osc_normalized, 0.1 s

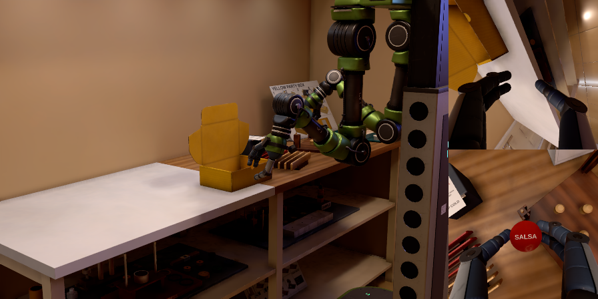R 533 -224 139, 47 -12 -87, -30 -95 -3, 40, tips 0 -26 145, 12 29 146, -12 32 146. L 246 523 116, 64 0 -77, -66 50 -56, 39, tips 0 29 146, 12 -28 146, -12 -28 147. Base. Camera -825 1950 563, 63 -75 -21, -77 -64 -1

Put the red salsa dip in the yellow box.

[-0.029, 0.146, -0.006, -0.012, 0.005, 0.021, 0.60, 0.000, 0.000, 0.000, 0.000, 0.000, 0.000, 0.000, 0.000, 0.000, 0.000, 0.000, 0.000, 0.000, 0.000, 0.000, 0.38, 0.000, 0.000, 0.000, 0.000, 0.000, 0.000, 0.000, 0.000, 0.000, 0.000, 0.000, 0.000]
